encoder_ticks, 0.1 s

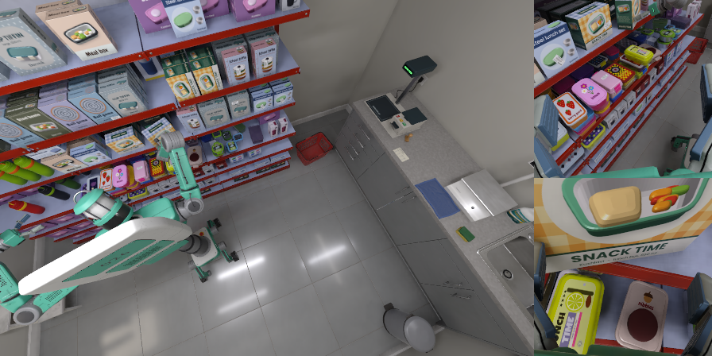R joints 134 15 20 113 34 47 140, 641 -273 259, 85 -16 -50, -19 -98 0, 116. L joints 134 107 83 116 -34 -68 148, 344 443 498, 48 -84 -25, -84 -52 13, 116. Torso joints 465. Base. Camera -486 -490 1529, 34 -20 -92, -53 -85 -1
3578,2222,2277,3336,2433,2586,3637,116,3574,3264,2988,3371,1659,1269,3727,116,465,0,0,2048

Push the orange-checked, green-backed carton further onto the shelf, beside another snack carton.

3560,2199,2281,3281,2461,2558,3619,116,3575,3262,2990,3370,1659,1269,3729,116,464,0,0,2048
